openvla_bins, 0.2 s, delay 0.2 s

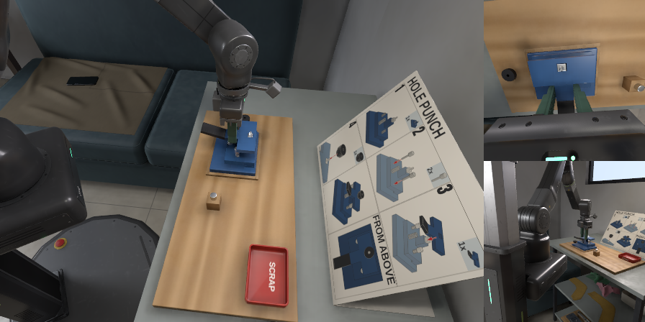R -22 -71 691, -3 63 77, -9 77 -63, 31. Camera 1346, 3 -64 -77

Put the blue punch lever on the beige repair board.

129 121 119 128 128 128 48
